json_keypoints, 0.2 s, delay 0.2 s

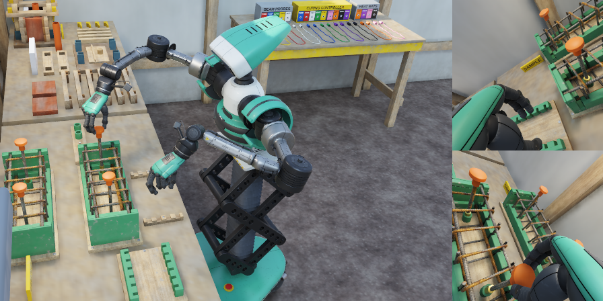R 573 -141 263, -2 0 -100, 84 54 -1, 33, tips 22 22 124, 19 71 125, 5 69 125, -11 43 56, -21 38 54. L 462 300 274, 0 0 -100, -100 -6 0, 41, tips 15 -19 125, 24 -74 125, 6 -74 126, -9 -40 65, -21 -39 60. Base. Camera 878 1527 1284, -38 -74 -55, -91 41 7
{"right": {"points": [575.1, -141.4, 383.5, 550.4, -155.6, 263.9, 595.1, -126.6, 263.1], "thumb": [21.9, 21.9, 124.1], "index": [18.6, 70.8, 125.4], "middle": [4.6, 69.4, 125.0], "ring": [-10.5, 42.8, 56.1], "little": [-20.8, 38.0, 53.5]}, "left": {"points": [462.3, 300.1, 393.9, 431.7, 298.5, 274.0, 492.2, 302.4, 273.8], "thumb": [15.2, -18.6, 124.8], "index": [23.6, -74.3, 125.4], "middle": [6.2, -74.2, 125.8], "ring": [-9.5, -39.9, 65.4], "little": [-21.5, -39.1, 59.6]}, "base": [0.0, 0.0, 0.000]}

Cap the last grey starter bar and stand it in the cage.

{"right": {"points": [575.0, -141.4, 374.5, 556.9, -151.3, 254.8, 588.6, -130.7, 254.3], "thumb": [22.2, 74.8, 95.4], "index": [19.9, 39.8, 113.6], "middle": [5.1, 43.6, 113.0], "ring": [-10.8, 43.1, 55.5], "little": [-20.0, 38.0, 54.0]}, "left": {"points": [462.0, 300.1, 394.0, 431.6, 298.7, 274.0, 491.9, 302.6, 273.9], "thumb": [15.3, -18.7, 124.8], "index": [23.4, -74.0, 125.3], "ring": [-9.5, -39.9, 65.5], "little": [-21.1, -39.2, 59.1]}}
